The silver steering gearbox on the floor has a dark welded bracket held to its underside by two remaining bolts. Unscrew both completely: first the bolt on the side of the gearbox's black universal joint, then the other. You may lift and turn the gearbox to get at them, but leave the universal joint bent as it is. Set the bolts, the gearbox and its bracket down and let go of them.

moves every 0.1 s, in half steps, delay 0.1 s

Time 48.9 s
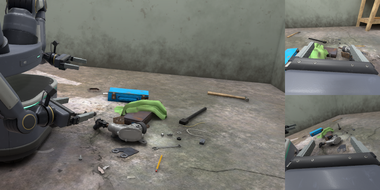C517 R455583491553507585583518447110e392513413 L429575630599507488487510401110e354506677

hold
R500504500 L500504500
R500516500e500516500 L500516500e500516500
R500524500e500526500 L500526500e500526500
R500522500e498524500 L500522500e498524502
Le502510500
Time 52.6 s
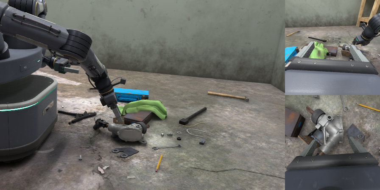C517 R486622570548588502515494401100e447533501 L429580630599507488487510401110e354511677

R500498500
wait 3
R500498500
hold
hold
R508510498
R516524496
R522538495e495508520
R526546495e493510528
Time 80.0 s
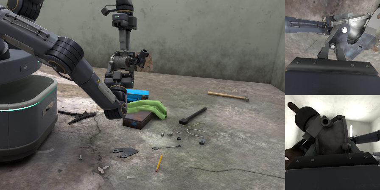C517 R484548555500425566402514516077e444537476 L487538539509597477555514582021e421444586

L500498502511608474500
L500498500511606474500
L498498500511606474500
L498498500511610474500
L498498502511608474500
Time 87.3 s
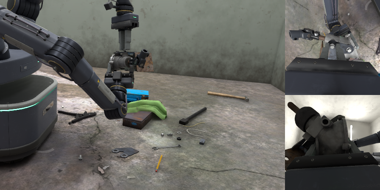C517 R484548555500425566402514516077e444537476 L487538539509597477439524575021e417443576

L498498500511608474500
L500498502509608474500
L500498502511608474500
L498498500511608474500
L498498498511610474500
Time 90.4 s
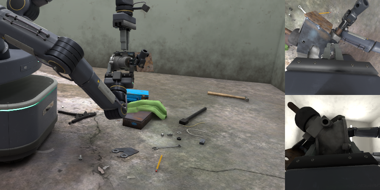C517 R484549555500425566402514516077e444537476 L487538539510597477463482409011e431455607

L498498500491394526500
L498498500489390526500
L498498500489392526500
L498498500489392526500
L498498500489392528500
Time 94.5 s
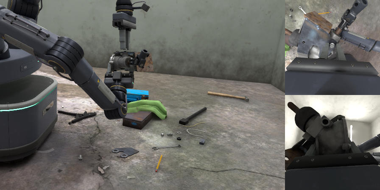C517 R484548555500425566402514516077e444537477 L487537539510597477454484412021e411446557

L500498502509598476500
L500498500509608474500
L498498500509608474500
L498496500511608474500
L498496500511608474500
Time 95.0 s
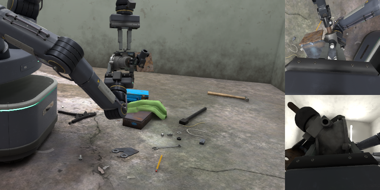C517 R484548555500425566402514516077e444537477 L487537539510597477402506484021e413444565

L498498500511608474500
L500498502509606474500
L500498500511608474500
L498498500511606474500
L498498500511608474500
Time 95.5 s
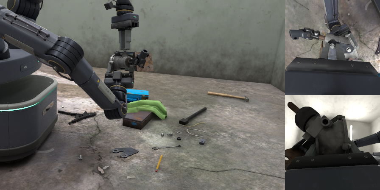C517 R484548555500425566402514516077e444537477 L487537539510597477438524575021e417442575

L498498502511606476500
L498498500511610474500e513506526
L498496500509610474500
L498498500511608474500
L500498500511606474500
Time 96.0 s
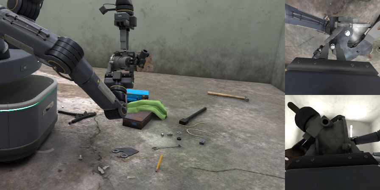C517 R484548555500425566402514516077e444537476 L487537539509597477537518591021e420443584

L500498500511608474500
L500498500509608474500
L498498500509606474500
L498498500511606474500
L498498500511608474500
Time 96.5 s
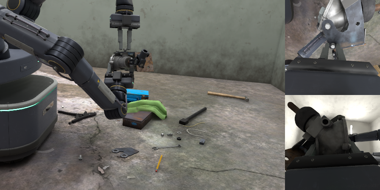C517 R484548555500425566402514516077e444537476 L487537539509597477598494516021e423446592

L498498500511608474500
L498498500511608474500
L498498500511608474500
L498498500511608474500
L500498500509608474500
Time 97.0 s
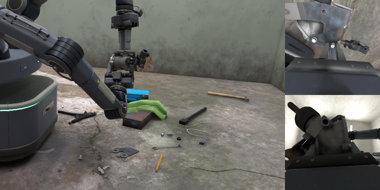C517 R484548555500425566402514516077e444537476 L487537539509597478562477425021e427449600

L500498500509606474500e511516520
L498498500511608474500
L498498500511608474500
L500498500507582480500
L498498500502542490500
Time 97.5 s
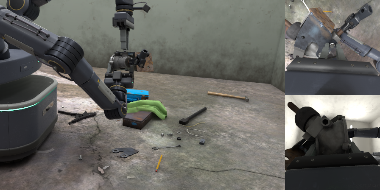C517 R484548555500425566402514516077e444537476 L487537539510597477466482408021e430454606

hold
hold
hold
L500498500500500498479
hold
hold
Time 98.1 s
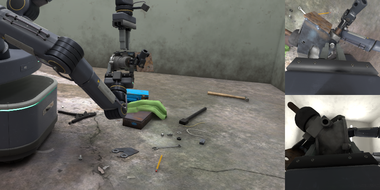C517 R484548555500425566402514516077e444537476 L487537539510597477456483412021e431455607

hold
hold
hold
L498496500498476506500
L498496500494432518500
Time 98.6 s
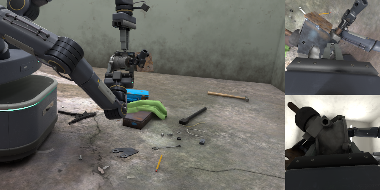C517 R484548555500425566402514516077e444537476 L487537539510597477458483411011e431455607

L498496498491402524500
L498498498489392526500
L498498500489392526500
L498498500489394526500
L498496500489390526500
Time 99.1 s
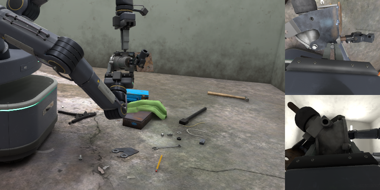C517 R484549555501425566402514516077e444537476 L487537539510597477549475416011e428451602

L498496500489392526500
L498498500489392526500
L498498500489394526500
L498498500489392528500
L498498500489390528500
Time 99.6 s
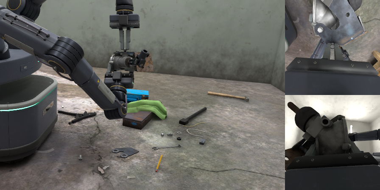C517 R484549555501425566402514516077e444537476 L487537539510597477600490500011e425447595

L498498500489392526500
L496498500489392526500
L496498500489392528500
L496498500489390528500
L498498500489392528500e489496462
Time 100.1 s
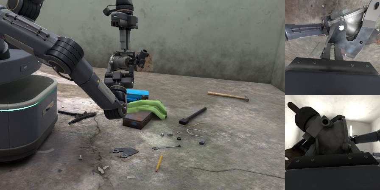C517 R484549555500425566402514517077e444537476 L487537539510597477551515584011e421444587

L498498500489392528500
L498498500489392526500
L496498500489392526500
L496498500489392526500
L496498500489392526500
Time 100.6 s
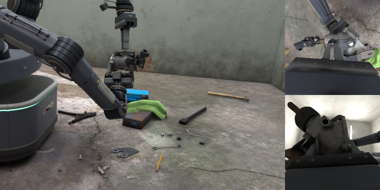C517 R484548555500425566402514517077e444537476 L487537539510597477451525584011e417442578

L498498500489394526500
L498498500489392528500
L498498500489390526500
L498498500489390526500
L498498500489390526500
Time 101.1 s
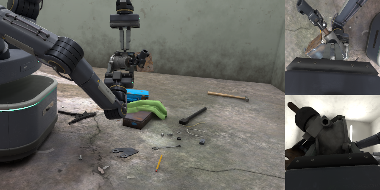C517 R484548555500425566402514516077e444537476 L487537539510597477401510499011e414443569

L498498500489392526500
L498498500489392526500
L498498500489394526500
L498498500491418520500
L498498500496460510500
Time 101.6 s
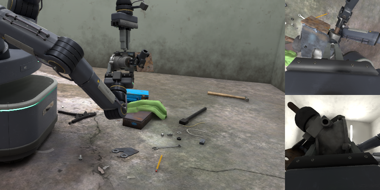C517 R484548555501425566402514516077e444537476 L487537539510597477447486417011e411445559

Le500506490
hold
L498498500500500500500
hold
hold
L498498500500500500510
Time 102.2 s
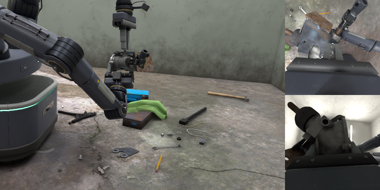C517 R484548555501425566402514516077e444537476 L487537539510597477456484411011e410446557

hold
hold
hold
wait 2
L500498502502524494500
L500498500506568484500
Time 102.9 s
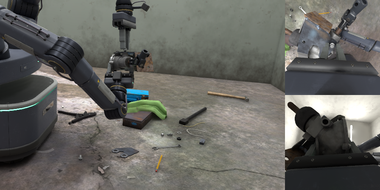C517 R484548555500425566402514516077e444537476 L487537539510597477456484411021e410446557

L500496500509598476500
L498496500509608474500
L498498500511606474500
L498498502511610474500
L498498502511608474500
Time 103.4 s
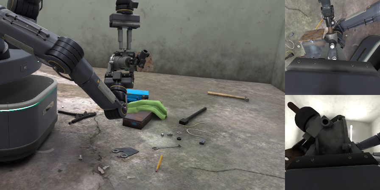C517 R484548555500425566402514516077e444537476 L487537539510597477404504473021e413444565

L498498500511606474500
L498498500511606476500
L500498500511608476500
L500496500509610474500
L498496500509610474500
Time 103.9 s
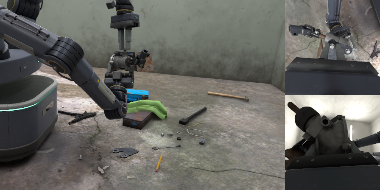C517 R484548555500425566402514516077e444537476 L487537539509597477430522567021e416443575

L498498500511606474500e513504524
L498498500511608474500
L498498500511608474500
L500498502509606474500
L498498500509608474500
